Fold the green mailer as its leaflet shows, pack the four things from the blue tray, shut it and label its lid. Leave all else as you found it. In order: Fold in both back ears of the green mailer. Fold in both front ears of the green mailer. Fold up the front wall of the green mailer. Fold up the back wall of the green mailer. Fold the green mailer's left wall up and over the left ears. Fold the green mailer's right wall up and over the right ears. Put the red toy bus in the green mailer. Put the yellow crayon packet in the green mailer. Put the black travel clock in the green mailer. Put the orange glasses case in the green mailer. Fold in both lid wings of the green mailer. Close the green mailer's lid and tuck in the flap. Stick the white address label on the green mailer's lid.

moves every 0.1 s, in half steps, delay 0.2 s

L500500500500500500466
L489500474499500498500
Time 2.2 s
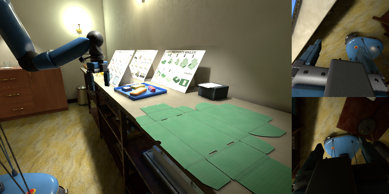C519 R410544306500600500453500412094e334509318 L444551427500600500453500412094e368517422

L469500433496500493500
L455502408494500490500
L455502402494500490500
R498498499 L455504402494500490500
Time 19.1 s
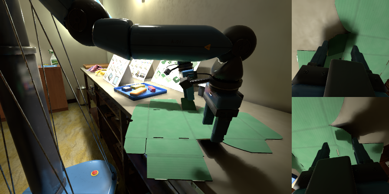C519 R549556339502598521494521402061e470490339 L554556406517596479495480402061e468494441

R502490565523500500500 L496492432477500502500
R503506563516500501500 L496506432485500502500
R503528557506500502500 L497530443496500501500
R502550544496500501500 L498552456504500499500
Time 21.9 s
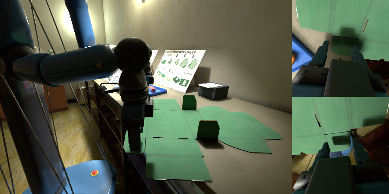C519 R495565334502599514494514401060e417512347 L500566416501600495495495400060e426511451

hold
hold
L496498499
R498498501 L496496499
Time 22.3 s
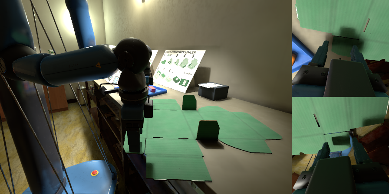C519 R496565334501599514494514401060e417512347 L500566416500600495495495400060e427511451

hold
R500500500
hold
L499500502
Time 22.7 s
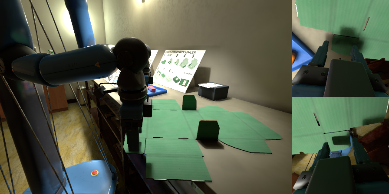C519 R495565335501599514494514401060e417512347 L500566416500600495495495400060e426511451

R498508501 L498508499
R497522503 L497522495498500501500
R499528504500498500500 L495526495
R499522502 L499522498498500499500
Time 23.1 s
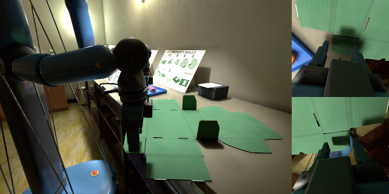C519 R495567335501599514494514401060e417512347 L499567416500600495495495400060e426511451

R501512502 L499514498
R500504506 L500504494
R499500510 L499502489
R501498511 L499502487
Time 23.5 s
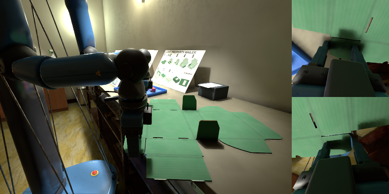C519 R495571336501599514495514401060e417512347 L499571415500600494495494400060e426511451

R508498515500502500500 L512500493498502499500
R522498525502506501500 L536500504498506499500
R532498534504508501500 L554498513496508501500
R535500537504510499500 L562498516494510500500
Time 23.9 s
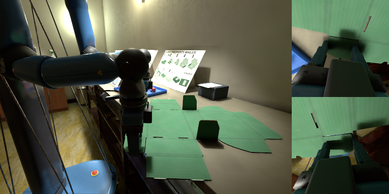C519 R495570337501599513494513401062e417512347 L500571415500600495494495400062e427511451

R537500538504510499500 L564498516496510499500
R535500537504508499500 L562500516496510499500
R536498535504508499500 L560498515496510499500
R535498537504508499500 L560498515496510499500
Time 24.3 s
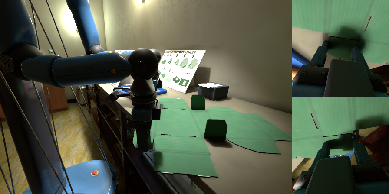C519 R502571342502599512487512402062e422511347 L512571420499600495488495401062e437509449

R529494531504506499500 L547496509494508498500
R515490521504504499500 L523490500
R504482514 L505480491494502500500
R501474513 L497472487491500502500
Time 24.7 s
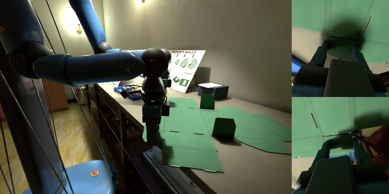C519 R509570348502599512481512403062e428510347 L524571425499600495481494402061e448506448

R503464519507498498500 L495464482487500503500
R505456526513498497500 L494456476481500503500
R507452535519500497500 L493454467478500504500
R508456544524500496500 L492456456476500506500
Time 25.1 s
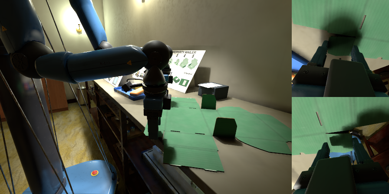C519 R510563349503599513481513403062e429510347 L524564423498599490481489402062e448506448

R511460549524500496500 L493460452474500505500
R511464551524500496500 L491462450474500503500
R509474555522500496500 L489472445478500504500
R508488558516500496500 L487486442482500503500
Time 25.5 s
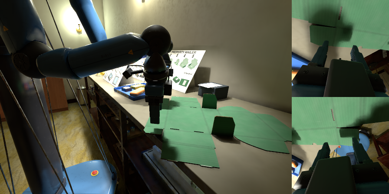C519 R511555358505596526481527405060e429510347 L523555416495597475482474405060e448506448

R509508555 L491504445
R508530544498500501500 L492528454502500501500
R506546531491500502500 L495546467509500498500
R504556516487500503500 L497556481513500497500
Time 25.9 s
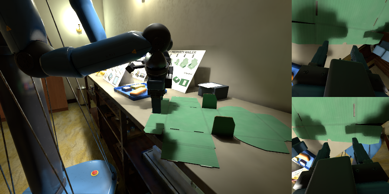C519 R514554371507593536482537409060e431510349 L520553402493593464483463409060e448505446

R500552506487500503500 L498554493513500497500
R500540500489500501500 L499542502511500497500
R499526498494500500500 L501528504507500498500
R499512498 L499514502
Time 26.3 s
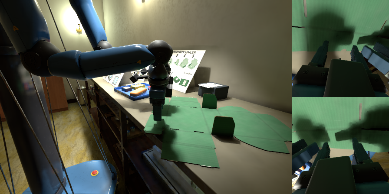C519 R515564374505596529481529406060e432510350 L520564398494596471482471406060e448505444

R499486496496500501500 L499484502505500497500
R498448493489500501500 L500448506511500497500
R496424484487500503500 L502424515516500496500
R494420476484500504500 L503420526521500498500
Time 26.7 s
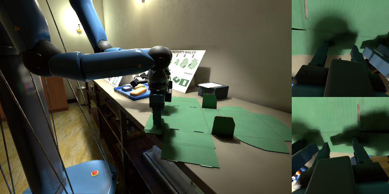C519 R514566373505597525481525405060e432510351 L520566399495597476482475405060e448505443

R491438473483500495500 L502440521522506496500
R483468479482502482500 L502470507515518492500
R476490481482502474500 L497490497511526491500
R476496483481502472500 L493496496512528489500
